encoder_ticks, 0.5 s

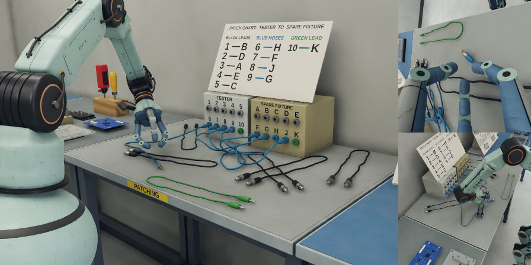R joints -31 47 84 -27 90 -17, 384 123 65, -37 -69 -62, 30 54 -79, 27, tips 0 -21 146, 18 11 147, -19 11 147. Torso joints 272. Base. Camera -370 -846 415, 67 69 -26, 71 -70 -4
1701,2588,3003,1739,3074,1853,27,0,-21,146,18,11,147,-19,11,147,272,0,0,2048

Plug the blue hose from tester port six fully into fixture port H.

1722,2572,3098,1709,2994,1866,5,0,-10,142,5,3,140,-4,3,140,272,0,0,2048
